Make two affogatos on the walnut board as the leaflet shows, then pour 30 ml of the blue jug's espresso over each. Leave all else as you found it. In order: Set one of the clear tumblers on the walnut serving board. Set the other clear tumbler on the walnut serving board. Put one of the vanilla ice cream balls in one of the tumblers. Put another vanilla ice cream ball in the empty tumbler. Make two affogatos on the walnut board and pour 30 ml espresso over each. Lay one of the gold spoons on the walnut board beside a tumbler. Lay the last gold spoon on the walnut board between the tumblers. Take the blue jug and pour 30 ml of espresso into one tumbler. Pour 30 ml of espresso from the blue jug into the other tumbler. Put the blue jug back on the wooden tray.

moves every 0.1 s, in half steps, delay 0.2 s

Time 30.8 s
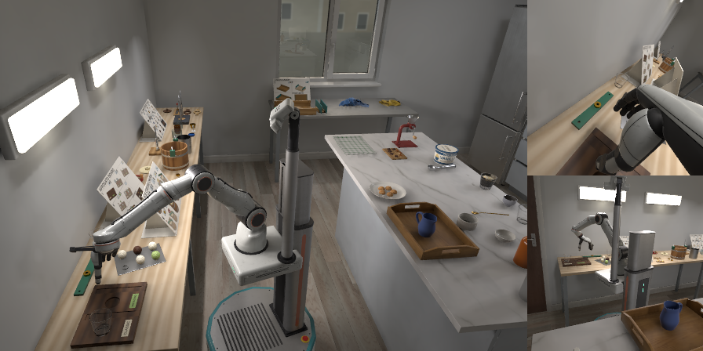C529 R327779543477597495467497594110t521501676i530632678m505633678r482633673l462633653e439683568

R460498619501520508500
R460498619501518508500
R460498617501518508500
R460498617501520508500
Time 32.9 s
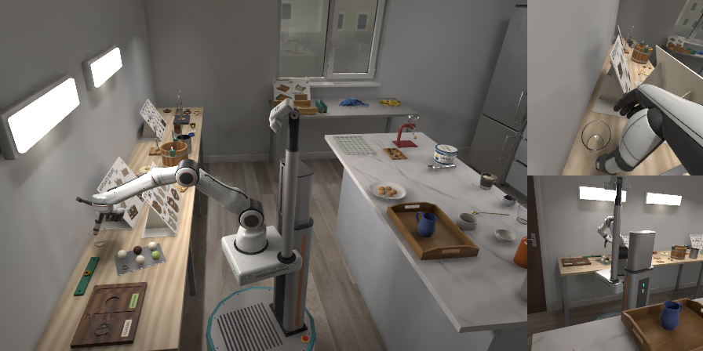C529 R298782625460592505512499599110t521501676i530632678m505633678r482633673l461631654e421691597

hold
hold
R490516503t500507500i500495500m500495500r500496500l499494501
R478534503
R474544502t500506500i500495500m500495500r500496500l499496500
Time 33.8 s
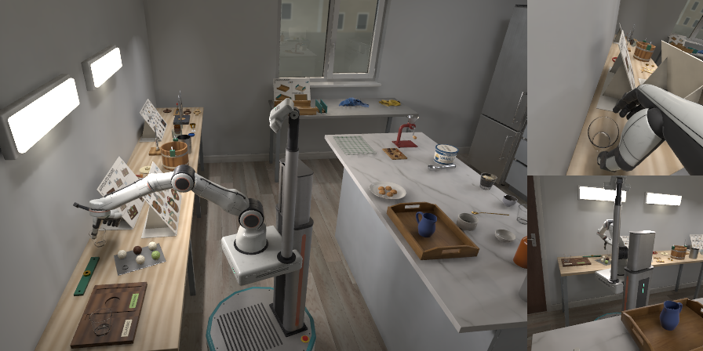C529 R292791625461592505512499599096t521509676i530626678m505626678r483628673l462619657e415699596

R486532501t500505500i500495500m500495500r500495500l499505498
R494518500t500505500i500495500m500495500r500495500l499509497
R500504500t500504500i500495500m500495500r500495500
Rt500504500i500495500m500495500r500495500
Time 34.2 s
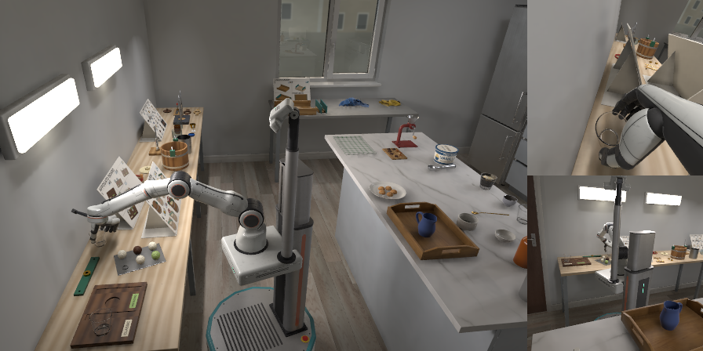C529 R288800626461592505512499599082t521516676i530619678m505620678r483621673l462619657e411707597

Rt500504500i500495500m500495500r500495500
Ri500495500m500495500r500495500
Rt500498500i500499500m500495500r500495500
R502498500m500495500r500495500
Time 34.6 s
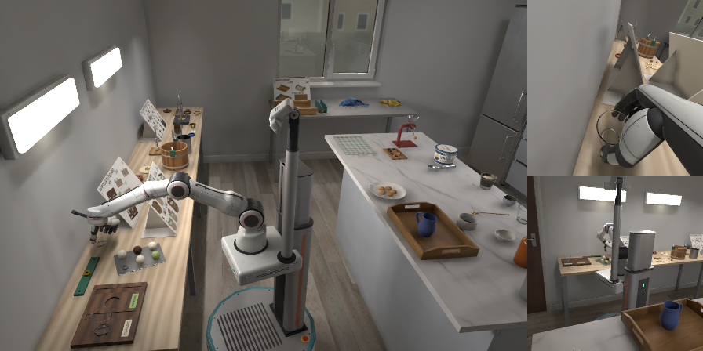C529 R288800626460592505512499599071t521520676i530613678m506613678r483615673l462622656e411707597

Ri500501500m500495500r500495500
Rt500504500i500498500m500500499r500496500
Rt501510500i500495500m500500499
Rt501515499i500493499m500498499
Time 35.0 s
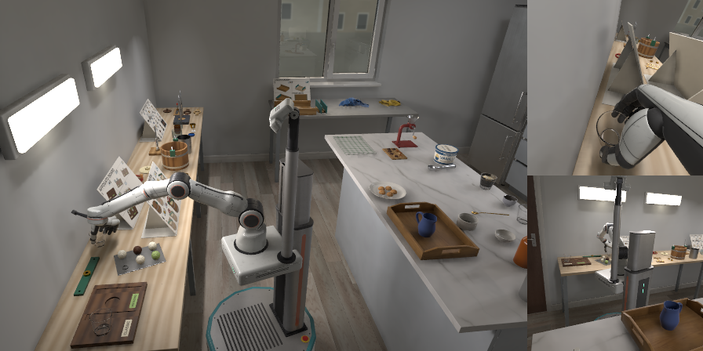C529 R288800626460592505512499599070t521518676i530612678m506608678r483608673l462622656e411707597

Ri500493499m500496499
Rt500513498i500492499m500494499r499498500
Ri499491499
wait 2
R505468492500498500500
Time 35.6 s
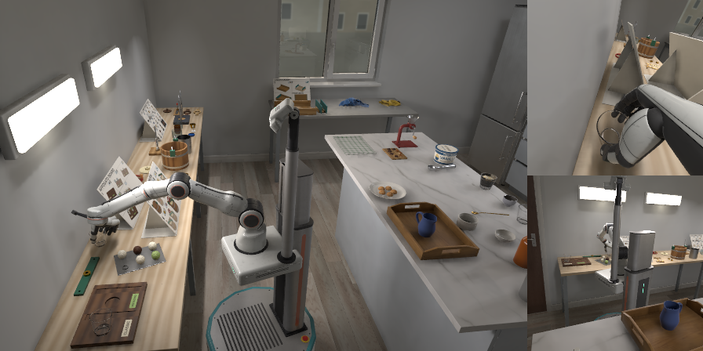C529 R288801626460592505512499599066t521522676i530611678m505608677r482605673l462622656e411707597

R515442479500494500500
R533440448500488502500
R551464418500484500500
R558482402500484500500
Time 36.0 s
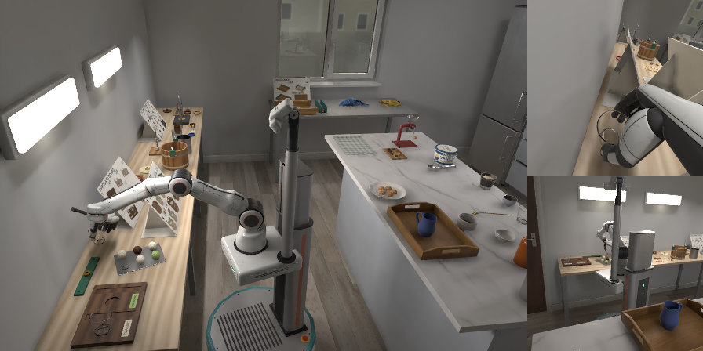C529 R290793623460592504508499600066t521522676i529611678m505608677r482605673l462622656e413703596

R559490398500484500500
R561496396500482498500
R559496400500482498500
R559496400498482498500
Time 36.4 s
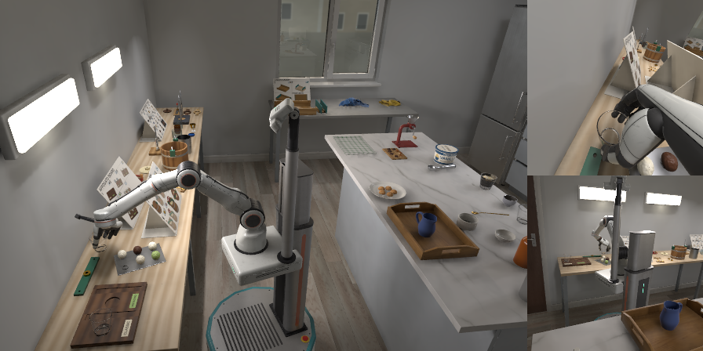C529 R301790601459591499496499600066t521522676i529611678m505608677r482605673l462622656e424690589

R559496398498482498500
R559496398500482498500
R559496398500482498500
R559496400498484498500
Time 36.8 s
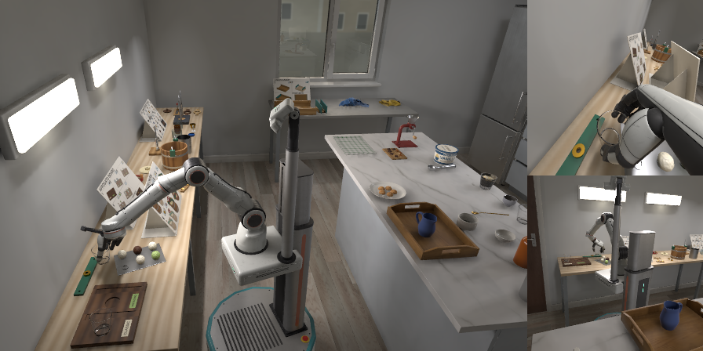C529 R314790578460591494482499598066t521522676i529611678m505608677r482605673l462622656e433682582

R559496400498482498500
R557496398498482500500
R557496398498482500500
R557496400500482498500
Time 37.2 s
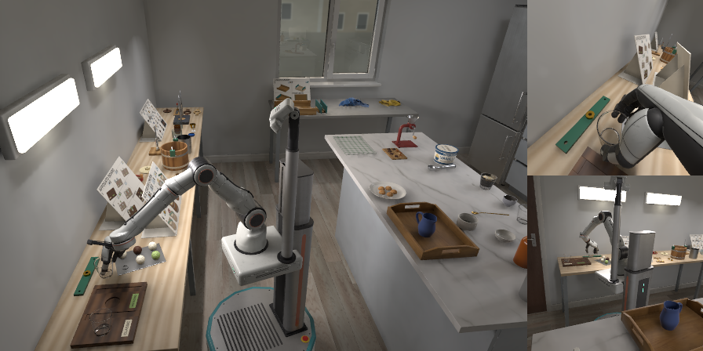C529 R327789555461591489470499595066t521522676i529611678m505608677r482605673l462622656e441678576

R556496404500482498500
R548498415498484498500
R541500427498486498500
R529508450498490498500
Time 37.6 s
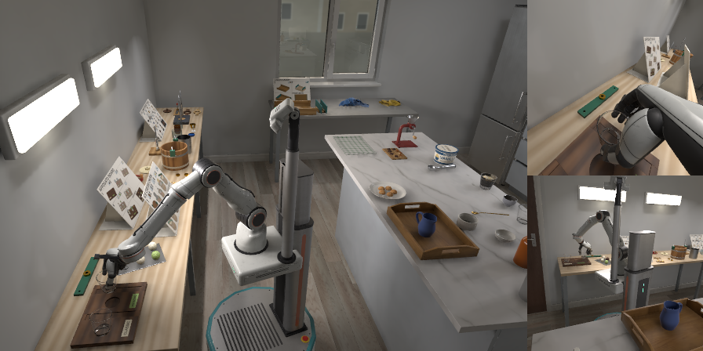C529 R339789533463591484458498591066t521522676i529611678m505608677r482605673l462622656e448676570

R516514471498494498500
R507512489
R502502498498498500500
hold
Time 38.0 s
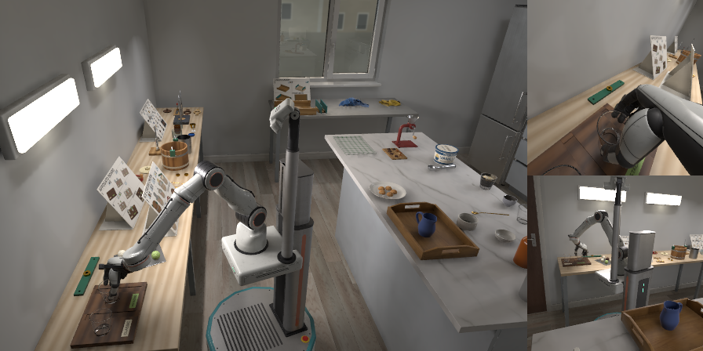C529 R344792523465592482453499588066t521522676i529610678m505608677r482605673l462622656e450677566

hold
hold
hold
R500498504
R500498506
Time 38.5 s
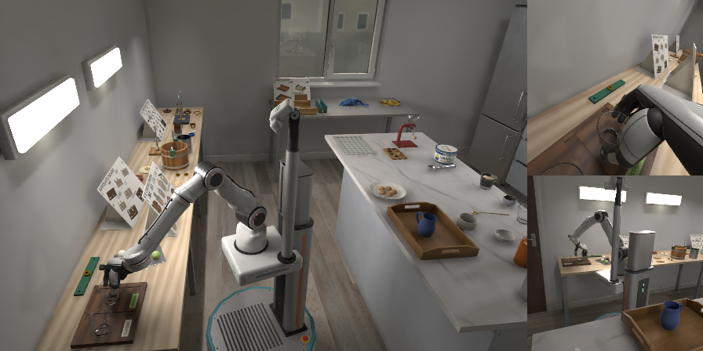C529 R344792523465592481452500588066t521522676i529610678m505608677r482605673l462622656e450677566

hold
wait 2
R502498502
R502504502
R502508502
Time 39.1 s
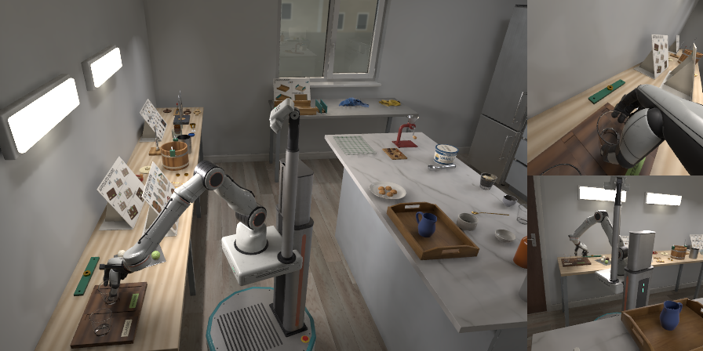C529 R344792523465592481452500588066t521522676i529610678m505608677r482605673l462622656e450677566

R502510500
R502508500
R502508502
R502508502
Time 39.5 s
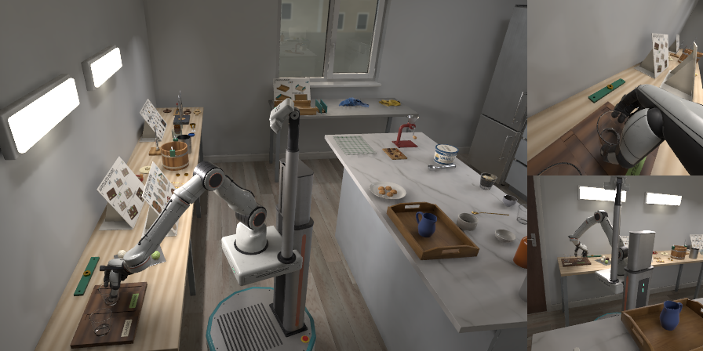C529 R344794523465592481452500588066t521522676i529610678m505608677r482605673l462622656e449677565

R500508502
R500508502
R502506504
R502502504
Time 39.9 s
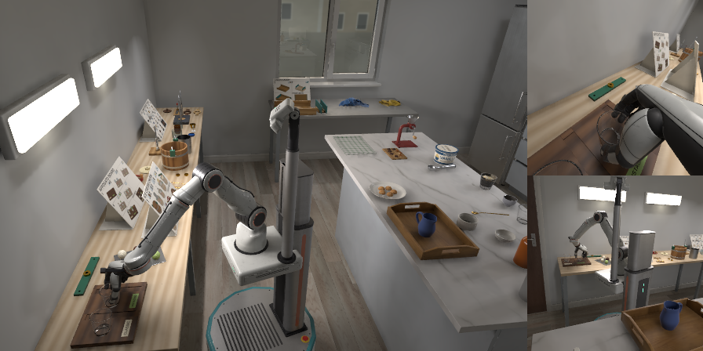C529 R344796523465592481452500588066t521522676i529610678m505608677r482605673l462622656e448678564

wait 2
Rt500508500i500495500m500497500l499503499
Rt500501500i500499500m500499500l500501500
R502496502t500499500i500501500m500501500r500501500
Rt500499500i500502500m500502500r500502500l500503499
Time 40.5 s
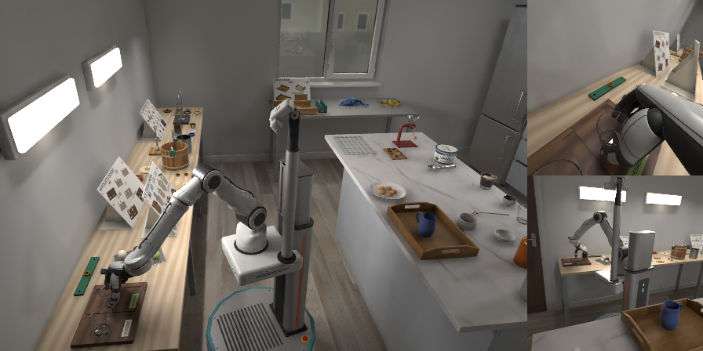C529 R344797523465592481452500588067t521521676i530610678m505608678r482605673l462622656e448679564

R500494502t500499500i500502500m500503500r500503500
R500488502t500498500i500503500m500503500r500503500l500503499
R500464502t500493500i500507500m500509500r500508500l500509497
R504438496498496500500t500486500i500512500m500513500r500518500l499515495
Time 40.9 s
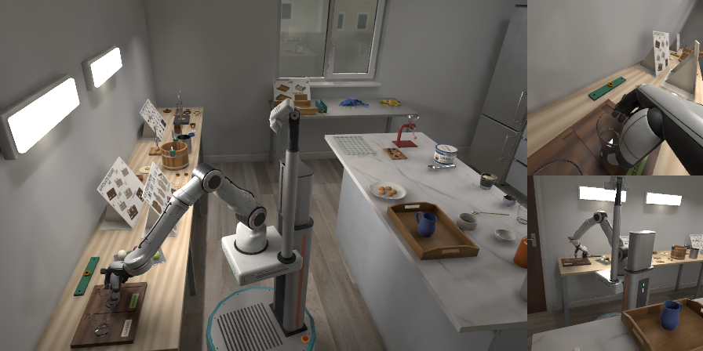C529 R344797523465592481452500588072t521519676i530613678m505611678r482607673l462622656e448679564

R512418475492492503500t500484500i500515500m501516500l499519492
R523418454488488505500i500512500m501513500r500510500
R533438430486484505500r500510500l499509496
R539466417486484503500m500503500l499505498
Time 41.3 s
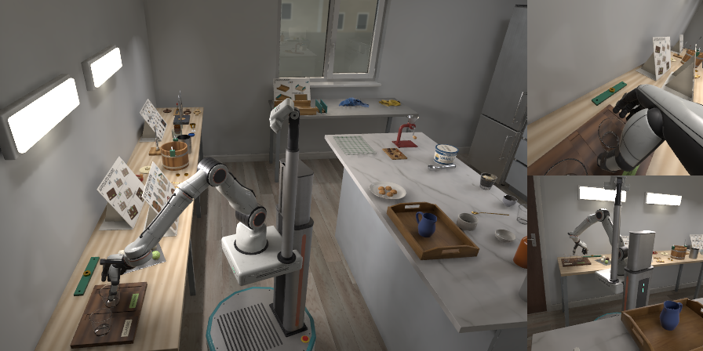C529 R346783519464590476449502586103t521503677i530628678m506627678r482624673l461637651e453674568

R537492421488486503500l499502499
R532506434490488505500l500499501
R521518456492492503500l500498501
R512522477494494500500l500497502
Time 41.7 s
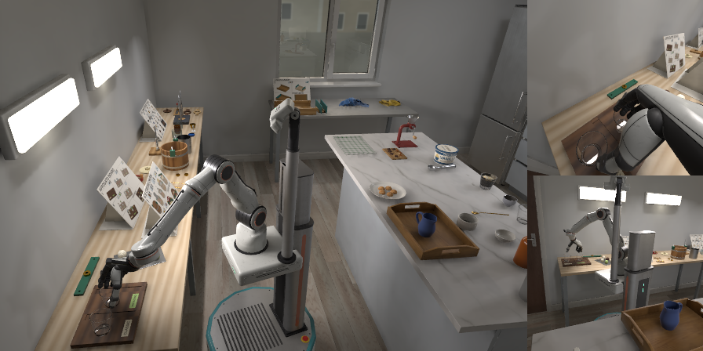C529 R353777502465587465440507579110t521500676i530632678m506632678r482633673l460642649e459671568

R506514494496496500500l500498501
Rl500498501
Rl500497501
R500498504l500497502
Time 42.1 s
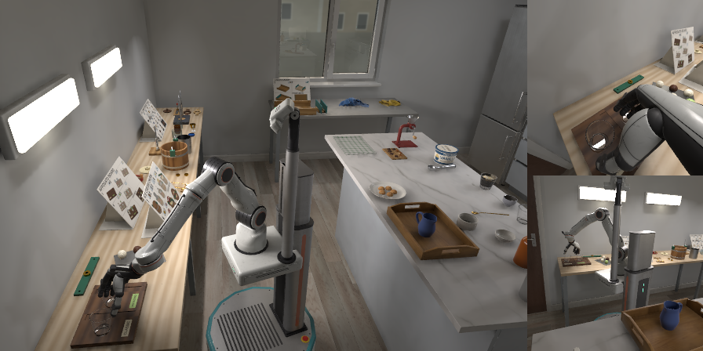C529 R355781496465585461437509577110t521500676i530632678m506632678r482633673l461638650e459672566

R498500502t501503500i500498500m500497500r500498500l500499500
R494514494t501506500i500496500m500495500r500496500l500499500
R487528487502502502500i500496500m500495500l500496502
R485536483t500506500i500495500m500495500r500496500l499494502
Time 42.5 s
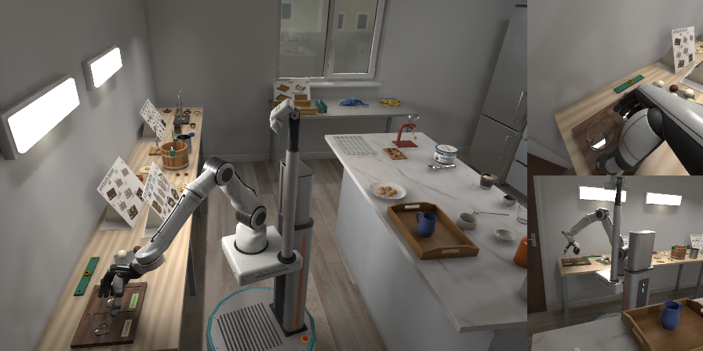C529 R355781496465585461437509577107t521502676i530631678m506630678r482632673l461633653e459672566

R485534483t500505500i500495500m500495500r500496500
R485534485t500505500i500495500m500495500r500496500l500495501
R485538487t500505500i500495500m500495500r499496500l500495500
R485536489t500505500i500495500m500495500r500496500l500496500
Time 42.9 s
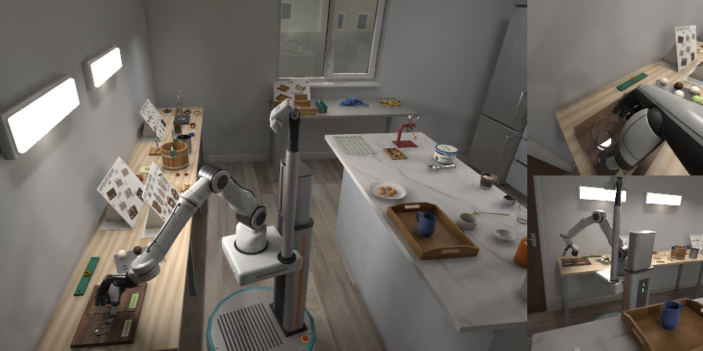C529 R352788492464585463437507578093t522509676i530624678m506624678r483624673l461625655e455677560

R487524493t500505500i500495500m500495500r500496500l500496500
R494512496t500505500i500495500m500495500r500495500l500496500
Rt500504500i500495500m500495500r499495499l500496500
R500502504t500504500i500495500m500495500r499495499l500497500
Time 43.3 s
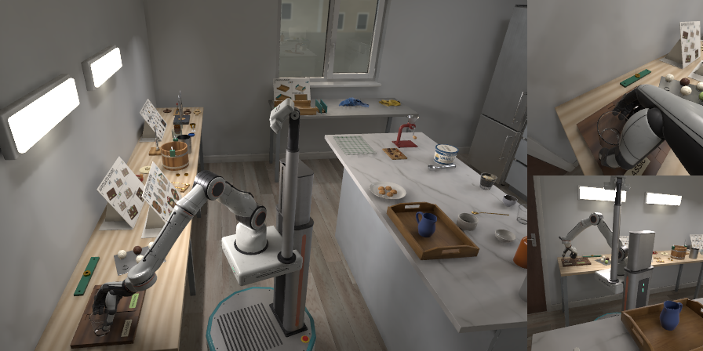C529 R349795489464585463437507578081t522515676i530618678m506617678r483618673l461619655e451682556

Rt500504500i500495500m500495500r499495500l500496500
Rt500504500i500495500m500495500r500495500
Rt500504500i500501500m500495500r500495500l500496500
Rt500501500i500499500m499500500l500495500
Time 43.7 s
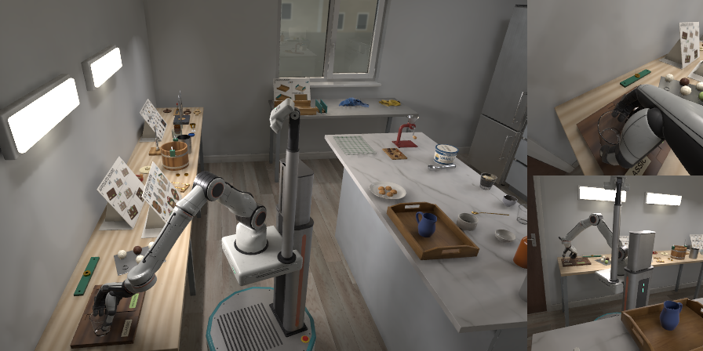C529 R349796489464586463438507578070t522520676i530612678m506611678r482611673l461614655e451683555

Rt500507500i500496500m500499500
Rt500512499i500493499m500497499
Rt500514499i500493499m500496499
R500498504t500514498i500491499m500494499r500499500l500499500
Rr500498500l500498500
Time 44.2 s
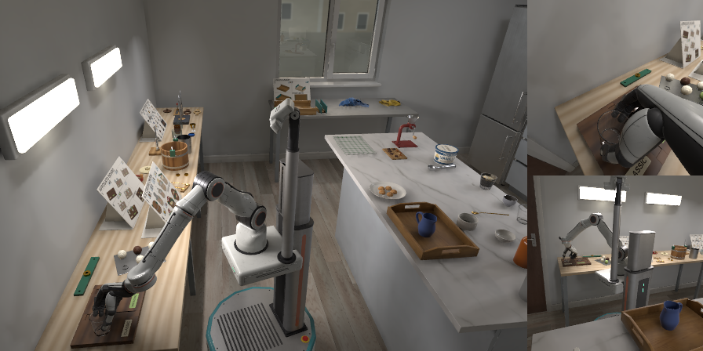C529 R349796489464585463437508578067t522522677i530612678m506610678r483607672l461609655e451683555

hold
Rr499500500
hold
hold
R500494500504500500500
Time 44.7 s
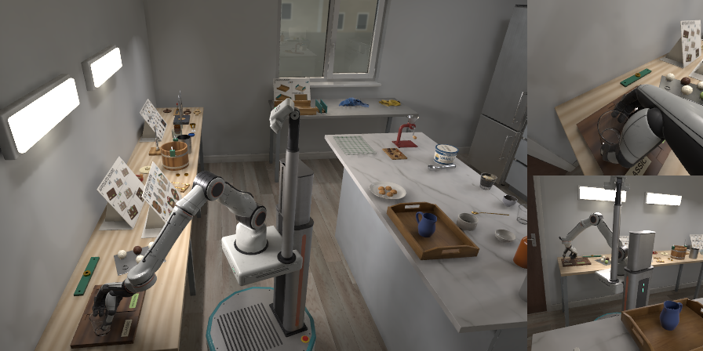C529 R348796489464585462437508578066t521523676i530611678m506609678r482605672l461607655e451683556

R498488498510500497500
R498484494512500495500r500499500
R500484496514500495500
R502488498512500495500
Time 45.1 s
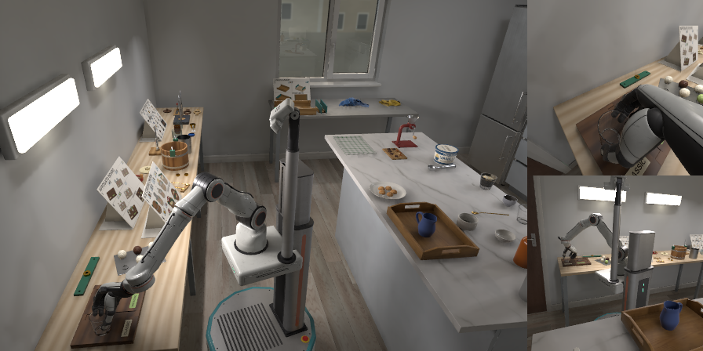C529 R348795489465588467438505578066t521523676i530611678m506610678r482605672l461607655e450684555

R502492500510498495500
hold
hold
R500496502
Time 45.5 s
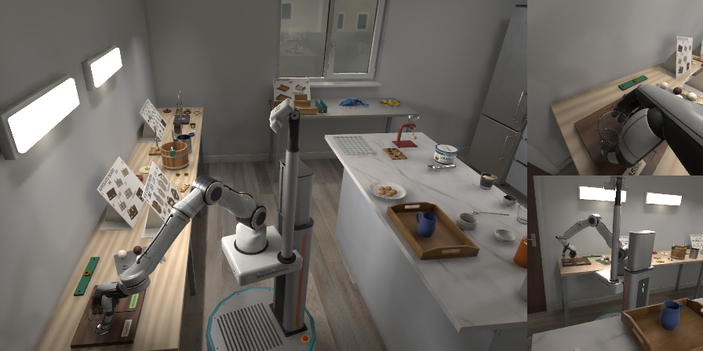C529 R348794489469591474437501578066t521523676i530611678m506610678r482604672l461607655e450686553

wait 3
R502498502t502514499
R502504502
R502508502
R500508504
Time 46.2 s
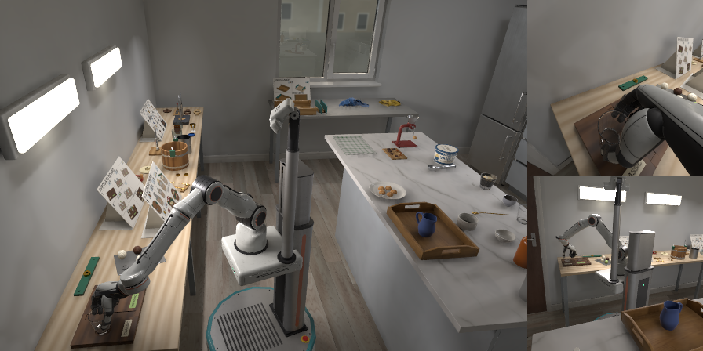C529 R348794488469591474437501578066t521523676i530611678m506610678r482604672l461607655e449686552

R500508504
R500508502
R502508502
hold
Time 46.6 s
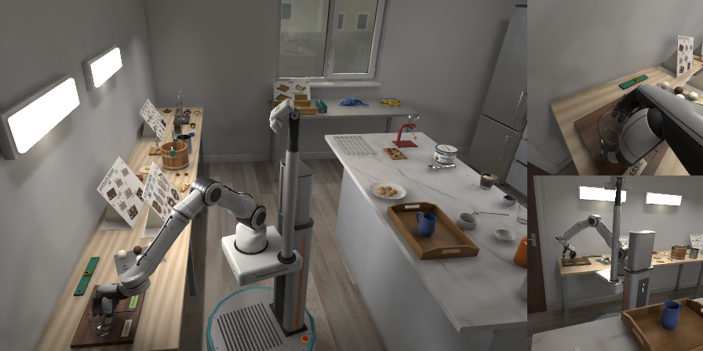C529 R348796488469591474437501578066t522523677i530611678m506610678r482604672l461607655e449687552

R500496502
R500496502
hold
hold
